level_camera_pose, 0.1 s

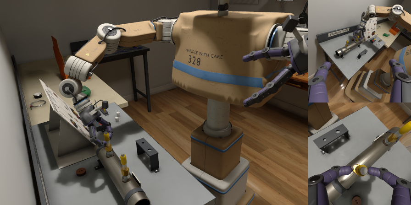R -198 506 724, 47 85 -22, -21 -13 -97, 30, tips 0 -23 130, 0 23 130. L 205 205 518, -72 56 42, 25 -36 90, 126, tips 0 75 146, 0 -74 147. Base. Camera 660, -3 44 90, 100 6 0
R450627431547585478479487403030t500500500i500500500 L551551379428556542525464590126t500500500i500500500 B500500500

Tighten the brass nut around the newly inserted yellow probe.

R450630431532594485497485401030i500501500
